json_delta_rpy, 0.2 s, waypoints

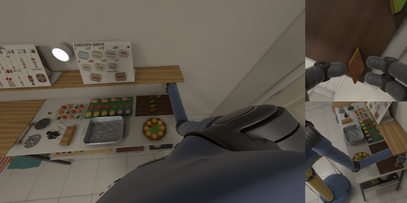R 730 -620 43, -1 1 -100, 100 -2 -1, 32, tips 0 -28 159, 15 26 160, -15 26 161. Base. Head -29 52. Camera 124 -44 949, 54 -29 -79, -48 -88 0

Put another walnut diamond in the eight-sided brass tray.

{"arm": {"position": {"x": 1.8, "y": -1.0, "z": 0.0}, "rotation": {"roll": -0.5, "pitch": -0.2, "yaw": -1.0}, "thumb": {"thumb_x": 0.0, "thumb_y": -0.1, "thumb_z": 0.0}, "index": {"index_x": 0.0, "index_y": 0.1, "index_z": -0.1}, "middle": {"middle_x": 0.0, "middle_y": 0.1, "middle_z": -0.1}}, "head": {"pan": 0.1, "tilt": 0.0}}
